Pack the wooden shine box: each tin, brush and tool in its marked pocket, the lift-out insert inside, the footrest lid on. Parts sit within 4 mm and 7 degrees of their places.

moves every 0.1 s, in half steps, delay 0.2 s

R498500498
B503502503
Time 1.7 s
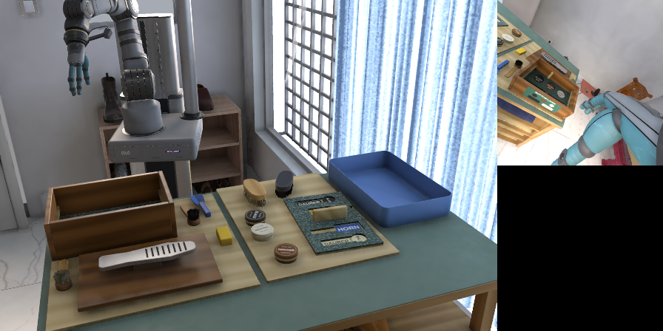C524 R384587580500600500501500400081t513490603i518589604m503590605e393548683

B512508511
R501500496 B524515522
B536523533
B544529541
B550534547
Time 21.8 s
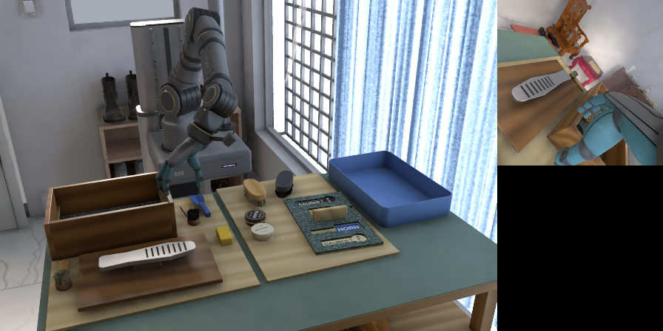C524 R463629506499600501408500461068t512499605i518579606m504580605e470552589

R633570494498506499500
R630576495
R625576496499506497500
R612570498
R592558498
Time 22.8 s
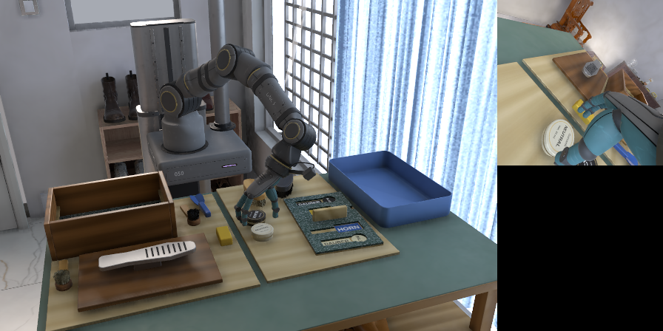C524 R502650505499600500406499466068t512499605i518579606m504580605e489574580

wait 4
R498498499
hold
hold
R498506499
R498514499
R497528498
R497536498501502498500t500502500i500498500m500497500
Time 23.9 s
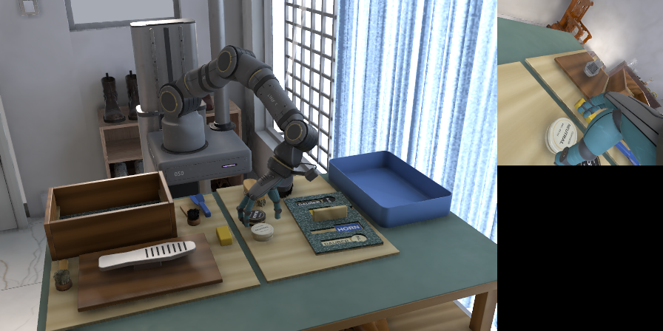C524 R503650505500600500406500466068t512499605i518579606m504580605e489575579

R498536499t500504500i500496500m500495500
R498530499
Rt500504500i500496500m500495500
Rt500504500i500496500m500495500
Rt500504500i500496500m500495500
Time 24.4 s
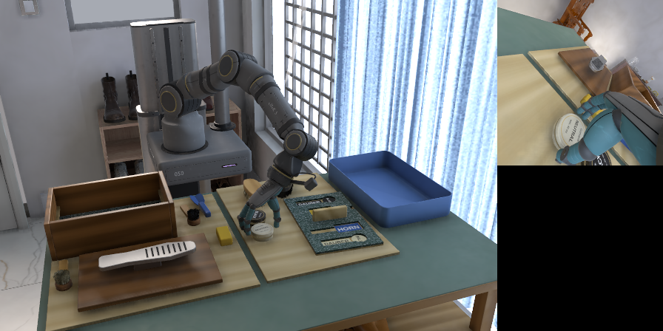C524 R503656505500600500406500466060t513503605i518575606m504575605e490578578

Rt500504500i500496500m500495500
Rt500504500i500496500m500495500
Rt500504500i500496500m500495500
Rt500499500i500496500m500499500
Ri500496500
Rt500504500i500499500m500498500
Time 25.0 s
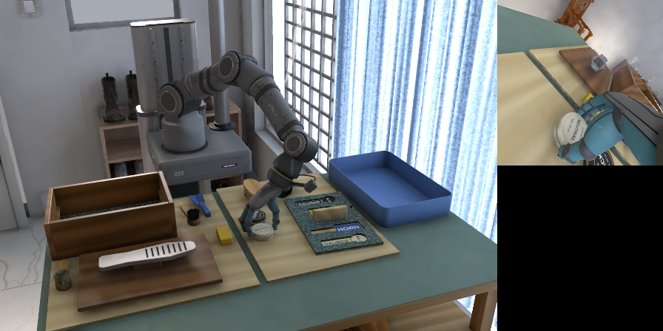C524 R503657505500600500406500466049t513507605i518569606m504568606e490578578

Rt500511499i500497499m500496499
R498498499t501516499i500494499m500495499
R498486499i500493499
R494470499t501515499i499491499m500493499
R473448498500506500500
R445432498500512500500
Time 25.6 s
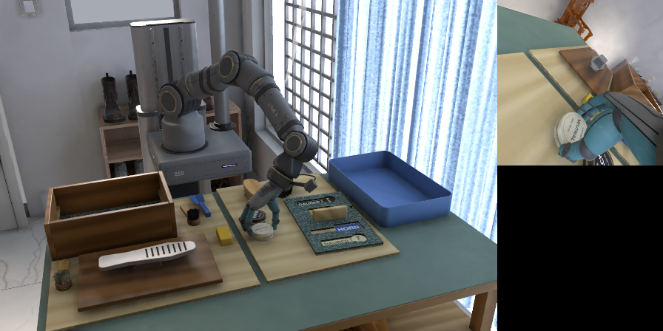C524 R503655505500600500406500466047t513509605i518568605m503568605e490577578

R411420497500520500500
R388416497500526500500
R374414498500530500500
R367414499500532500500
R364416500500534500500
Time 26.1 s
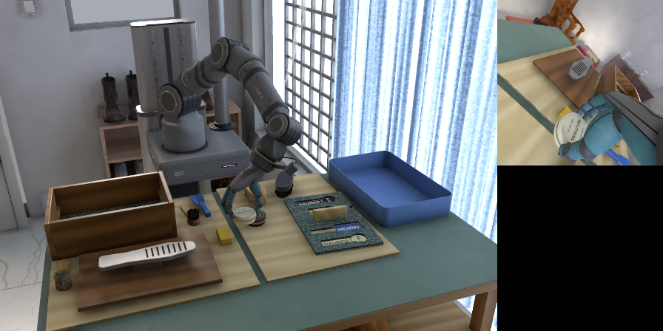C524 R488641504501600500402500478047t513509605i517568605m503567606e483567580

R364420500502534501500
R358434498502534501500
R353450498502536501500
R349470498500536500500
R344484497500538500500
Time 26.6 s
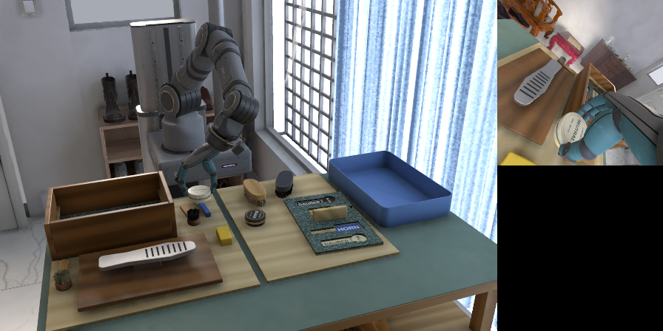C524 R461627504501600500400501500047t513509605i517568605m503567606e473559581

R342494496499538502500t499515498i500491499
R341496498499538502500
R341498498500538500500
R341498498500538500500
R341500498500540500500
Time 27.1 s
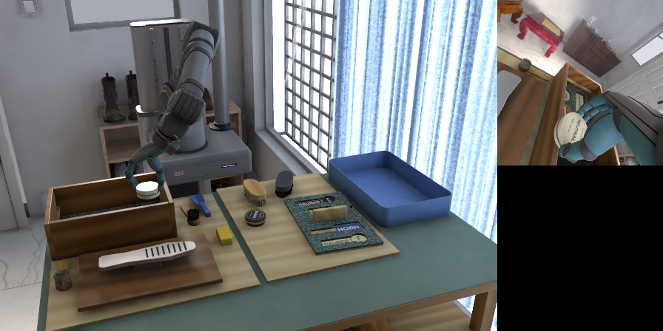C524 R432625503500600500403500525047t512509605i518568605m503567606e465559575

R342502496500538500500
R346510498500538500500
R358522498500534500500
R393550500499526502500
R436574500t502515498
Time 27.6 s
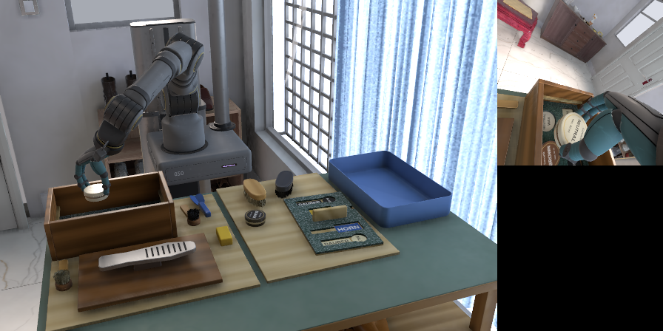C524 R402627503501600500413501549047t512509604i518568605m503567606e454566565

R469576501
R490562501
R497538501
R500518500500500500500
hold
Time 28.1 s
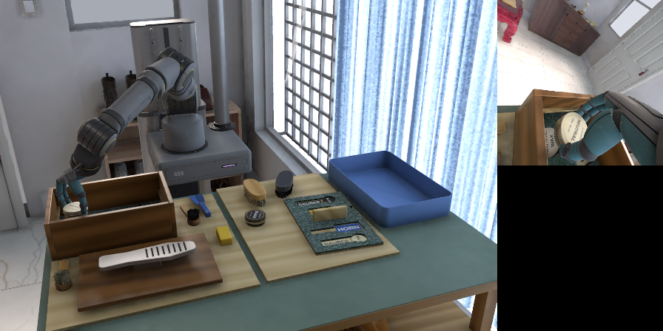C524 R394639503500600500416500554047t513509604i518568605m503567606e450572560

R500502500
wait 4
R502500501
hold
hold
hold
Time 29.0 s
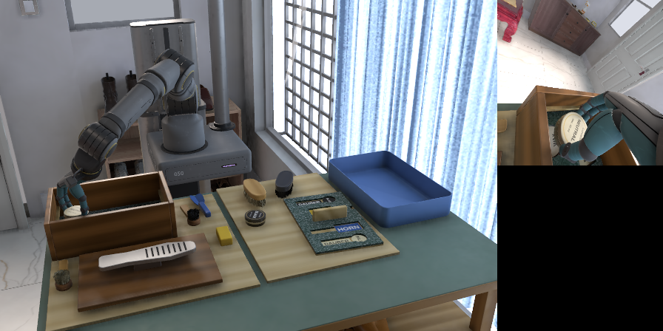C524 R394640503500600500416500554047t513509604i518568605m503567606e450573560

hold
R500510500
R499522502503500499500
R499544502504500498500
R499560502t500514498m501493498
R500564500
R502558501
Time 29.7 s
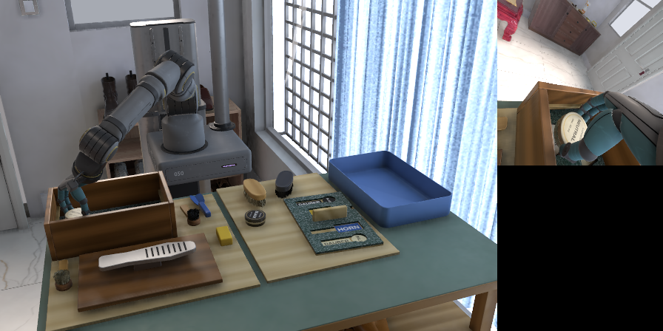C524 R394644503501600501416500554047t513509604i518568605m503567606e450575558

R500544500
R502534501t500512499i499494499m500495499
R500522500t500504500i500498500m500498500
Rt500499500i500501500m500501500
Rt500499500i500501500m500501500
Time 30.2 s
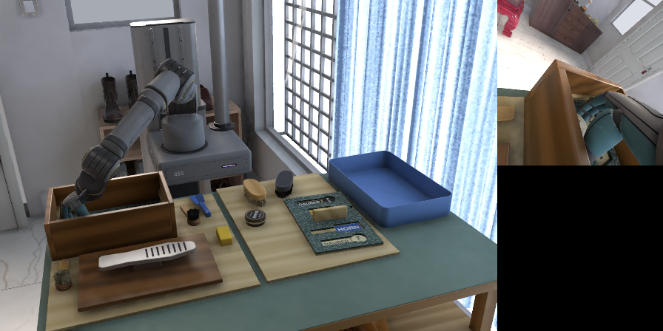C524 R394653503501600501416500554047t513508604i518567605m504567605e450579556

Rt500498500i500502500m500502500
R500500500t500498500i500503500m500503500
Rt500495500i500506500m500507500
Rt500493500i500509500m500510500
Rt500495500
hold
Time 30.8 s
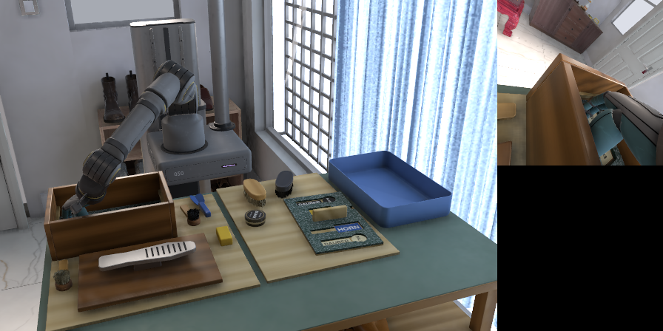C524 R394655503501600501416500554060t513502604i518574605m503574605e450579556

R500492500
R501478498
R501450498
R501416498
R504386500i500501500
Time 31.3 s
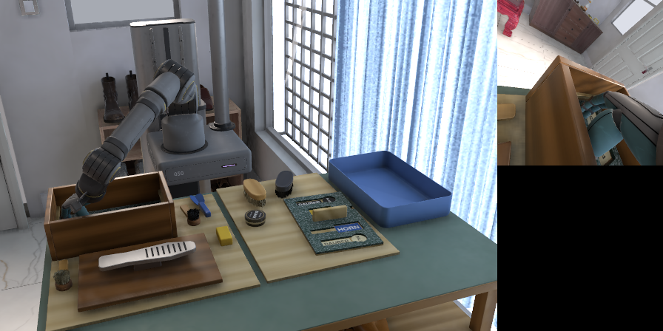C524 R395652503501600501416500554067t513499604i518578605m503579605e450578557

R511364502
R535376507500498500500e508444537
R577410515500496500500
R617450522500492500500
R642478527502492501500
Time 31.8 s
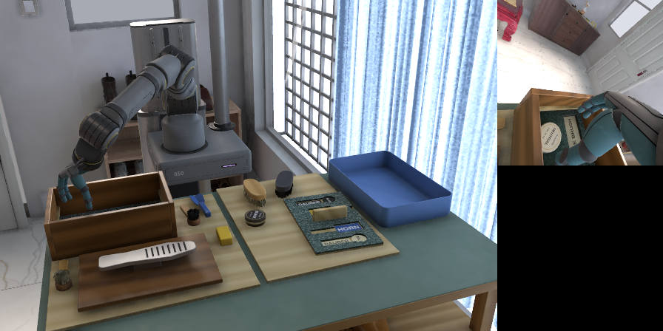C524 R399630504501600501416500554067t513499604i518579605m503579605e452568563

R652492528502490501500
R655498528502490501500
R657500529500490500500
R657500529500490500500
R656500530500490500500
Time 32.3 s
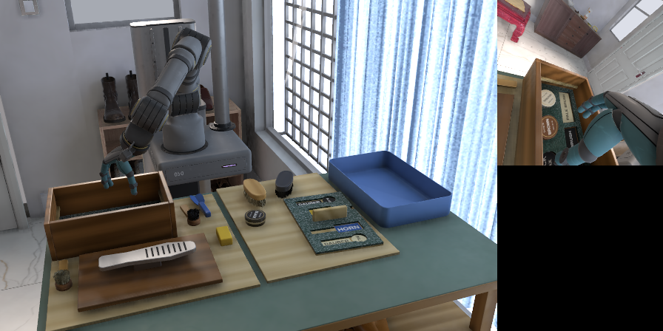C524 R427628509500600501412500548068t513499604i518579605m503579605e463561573

R656502530500490500500
R654510529500492500500
R652526528500492500500
R649544526501492498500
R643558525499492497500
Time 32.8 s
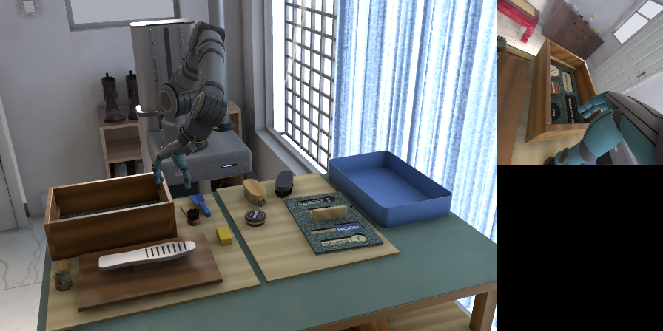C524 R457629514500600500410499543068t513499604i518579605m503579605e473559580

R638568525499490497500
R636574526498492499500
R631572525500492500500
R620568524500492500500
R600556519
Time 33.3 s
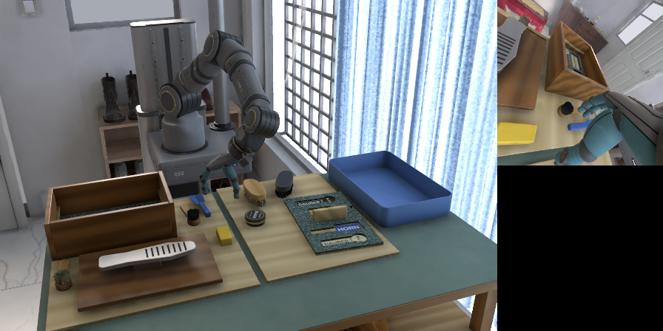C524 R484641519500600500407500537068t513499604i518579605m503579605e483567580

R575542514
R548528509499496497500
R525514505
hold
R502500501500500500500
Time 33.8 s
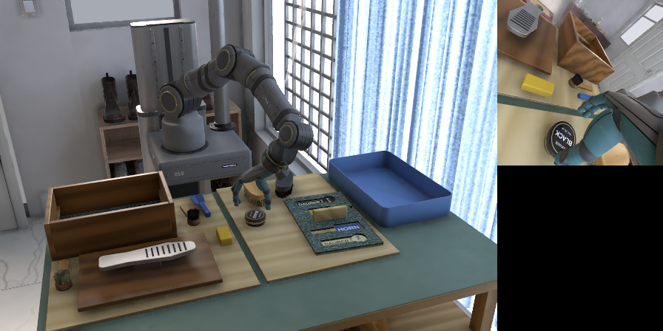C524 R498649522500600500406500534068t513499604i518579605m503579605e489574579

hold
hold
hold
R498508499
R497516498
R497530498
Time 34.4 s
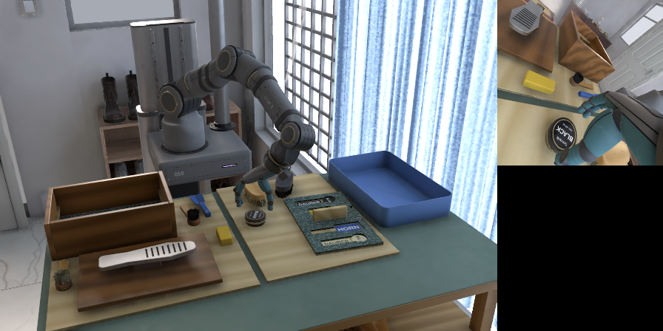C524 R499650522500600500406500534068t513499604i518579605m503579605e489575579

R497536498t500504500i500497500m500497500
R498536499t500507500i500494500m500495500
R498530499
Rt500506500i500494500m500495500
R498510499t500506500i500494500m500495500
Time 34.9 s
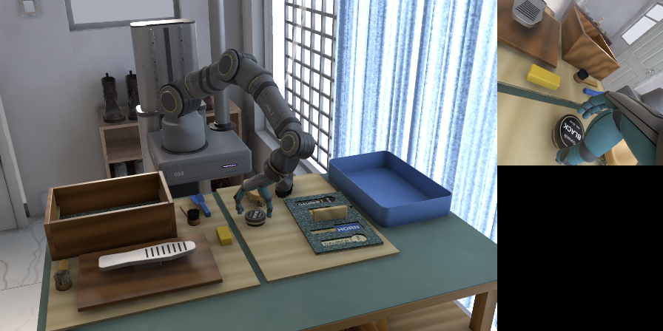C524 R499656522500600500406500534058t513504604i518575605m504575605e490577578

Rt500506500i500494500m500495500
Rt500505500i500495500m500495500
Rt500500501i499500500m500495500
Rt500503500i500498500m500499500
Rt501509500i500495500m500499500
Rt501516498i500491499m500498499
Rt501516498m500496499
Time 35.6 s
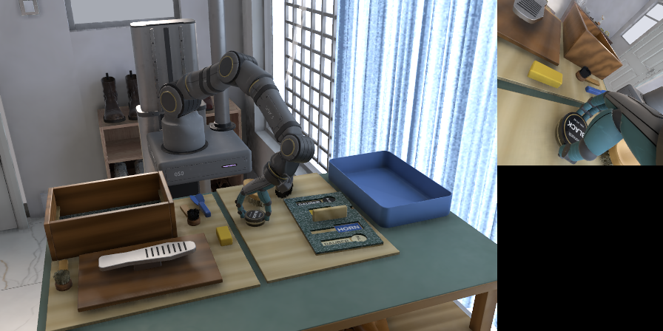C524 R499657522500600500406500534047t513510604i518569605m503570605e490578578

Ri499490499m500495499
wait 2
R497488501
R494474499
R476452498
R450434494
R420424490500502500500
R396420488
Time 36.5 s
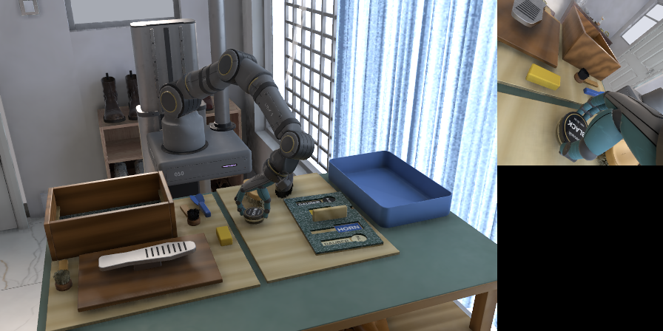C524 R497653522500600500406500534047t513510604i518569605m503570605e489574579

R381420486500504500500
R374420487
R371422487
R369424486502502501500
R367430485502502501500
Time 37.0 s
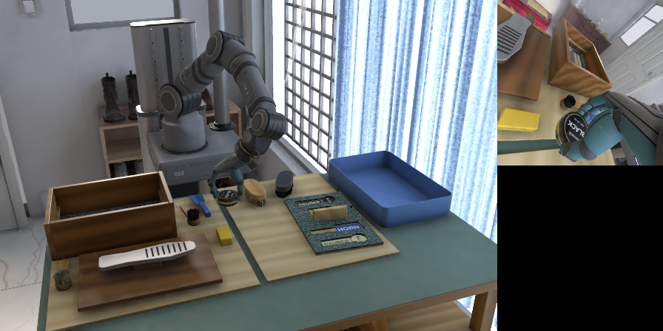C524 R477638519500600499407500536047t513510604i518569605m503570605e479562582

R366438484502504501500
R359456483500504500500
R355478483
R357504484
R366526487500502500500t499514498i500490499
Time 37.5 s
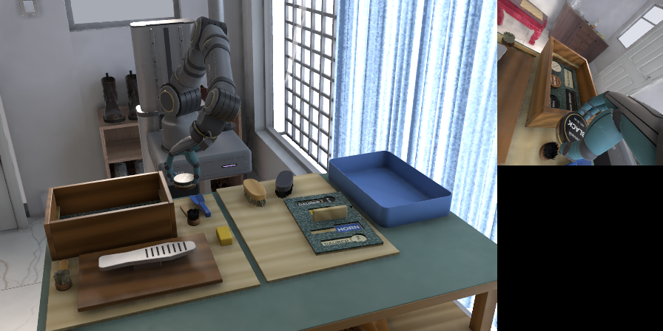C524 R452626516500600500407500538047t513510604i518569605m503570605e469555583

R401552491
R439572494
R471572497
R489558498
R496534500
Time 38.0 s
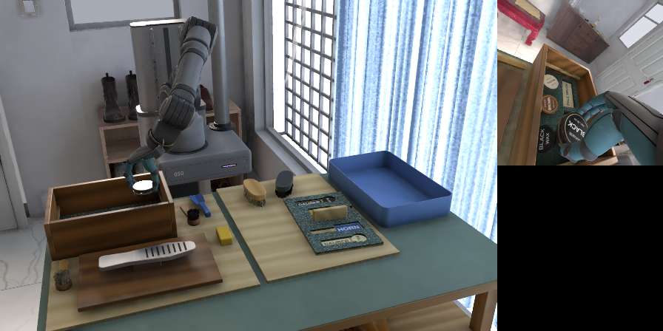C524 R432634514501600500408501539047t511510604i518569605m503570605e466557578

Rt502514498
hold
hold
hold
R501510498
